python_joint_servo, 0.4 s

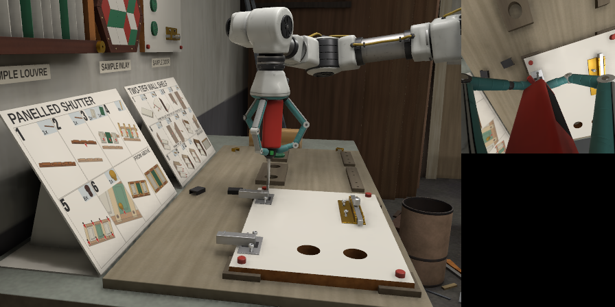R joints 76 52 -66 90 -100 102 112, 553 -263 116, 0 0 -100, -22 97 0, 25, tips 0 -18 166, 18 11 166, -15 8 166. Torso joints 375. Base. Camera 956 596 360, -33 -91 -23, -94 34 1
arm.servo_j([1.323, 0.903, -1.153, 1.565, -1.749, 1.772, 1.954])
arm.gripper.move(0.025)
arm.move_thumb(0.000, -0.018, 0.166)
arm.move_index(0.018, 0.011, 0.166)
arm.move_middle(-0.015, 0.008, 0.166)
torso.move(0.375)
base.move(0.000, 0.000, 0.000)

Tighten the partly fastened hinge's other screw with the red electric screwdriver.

arm.servo_j([1.337, 0.901, -1.151, 1.564, -1.740, 1.785, 1.870])
arm.gripper.move(0.010)
arm.move_thumb(0.000, 0.001, 0.155)
arm.move_index(-0.012, -0.001, 0.146)
arm.move_middle(0.005, -0.009, 0.150)
